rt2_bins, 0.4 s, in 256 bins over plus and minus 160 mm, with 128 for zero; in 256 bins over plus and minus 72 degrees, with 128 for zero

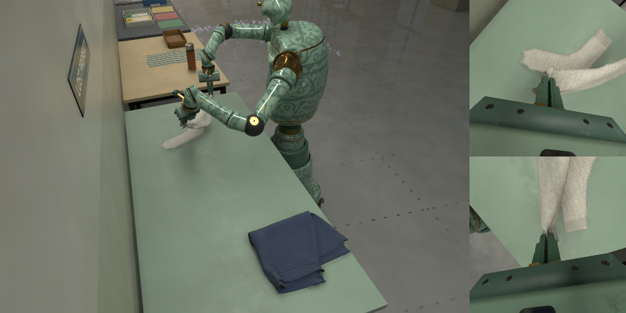R 452 8 980, -1 0 -100, 99 17 -1, 3. L 549 304 982, 36 -38 -85, -73 -68 0, 2. Base. Camera 218 1580 1791, 6 -78 -63, -100 -5 -3

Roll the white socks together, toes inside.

0 151 120 113 128 128 128 254 152 121 114 127 128 128 255 128 128 128
